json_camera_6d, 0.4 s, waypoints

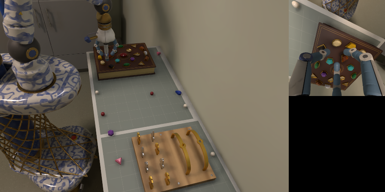R -186 -206 1039, -6 69 72, -13 -72 68, 41, tips 0 -29 147, 25 14 147, -25 14 147. Base. Camera 711, 7 -69 -72
{"arm": {"position": [-0.186, -0.206, 1.039], "rotation": [-0.989, 0.052, -0.137, -0.132, -0.725, 0.676], "gripper": 0.041, "thumb": [0.000, -0.029, 0.147], "index": [0.025, 0.014, 0.147], "middle": [-0.025, 0.014, 0.147]}, "base": [0.000, 0.000, 0.000]}

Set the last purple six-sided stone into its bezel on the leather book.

{"arm": {"position": [-0.163, -0.100, 0.940], "rotation": [-0.998, -0.056, -0.043, 0.011, -0.721, 0.693], "gripper": 0.041, "thumb": [0.000, -0.028, 0.147], "index": [0.025, 0.015, 0.147], "middle": [-0.025, 0.015, 0.147]}, "base": [0.000, 0.000, 0.000]}
